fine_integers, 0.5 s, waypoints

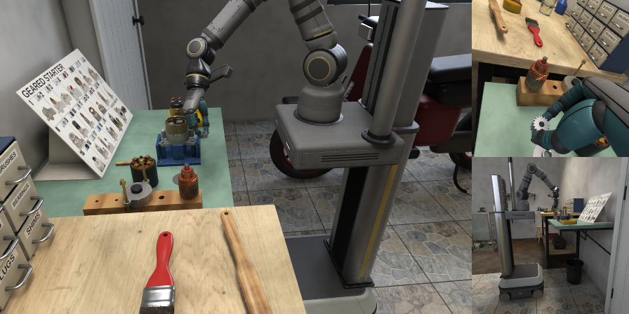R 417 133 969, -26 21 -94, 61 79 0, 7, tips 13 25 105, 14 52 106, 6 38 53. Base. Camera 406 919 1379, -8 -84 -53, -100 10 0
41692,13335,96876,-9113,-26624,-1622,669,1260,2530,10471,1352,5166,10575,585,3752,5318,0,0,0

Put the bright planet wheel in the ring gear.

47893,2708,97213,-13723,-24776,-2437,0,1346,3437,10250,1481,4186,10273,585,3759,5316,-1,1,-1
